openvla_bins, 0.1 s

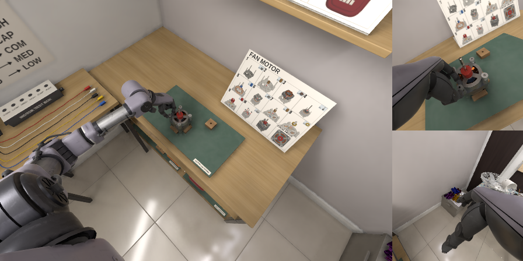R 430 385 463, 12 14 98, 94 31 -16, 96, tips 15 -12 123, 26 105 124, 5 106 125, -16 106 122, -40 102 103. L -127 -76 858, 9 61 79, -71 59 -38, 1, tips 14 -35 124, 22 -59 125, 5 -44 64, -12 -41 57, -27 -39 52. Base. Head 43 63. Camera 833, 0 -45 -89

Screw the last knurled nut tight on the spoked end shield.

128 128 128 128 128 128 255 128 128 128 128 128 128 128 128 128 128 128 128 128 128 128 128 128 128 128 128 128 0 126 134 130 129 122 130 128 128 128 128 128 128 128 128 128 128 128 128 128 128
